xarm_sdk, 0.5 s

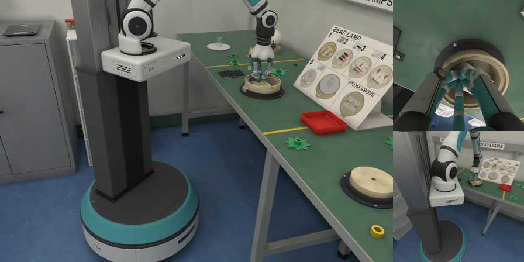R 421 371 850, 0 0 -100, 54 -84 0, 5, tips 0 -11 145, 10 -5 145, 7 7 145, -5 10 145, -11 -2 145. Base. Camera 971 -931 1387, -48 71 -51, 82 57 2
arm.set_servo_cartesian([421.3, 371.4, 849.6, -179.9, 0.2, 32.9])
arm.set_gripper_position(28)
arm.move_thumb(0.0, -10.5, 144.9)
arm.move_index(10.1, -4.7, 145.1)
arm.move_middle(7.3, 7.5, 144.9)
arm.move_ring(-4.8, 9.6, 145.0)
arm.move_little(-11.0, -1.8, 144.9)
base.move(0.0, 0.0, 0.0)

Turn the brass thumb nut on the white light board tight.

arm.set_servo_cartesian([419.7, 370.6, 845.4, -179.9, 0.1, -26.2])
arm.set_gripper_position(35)
arm.move_thumb(0.0, -5.4, 146.5)
arm.move_index(13.0, -4.4, 146.9)
arm.move_middle(8.4, 11.3, 146.8)
arm.move_ring(-7.9, 10.7, 146.7)
arm.move_little(-14.0, -4.8, 146.8)
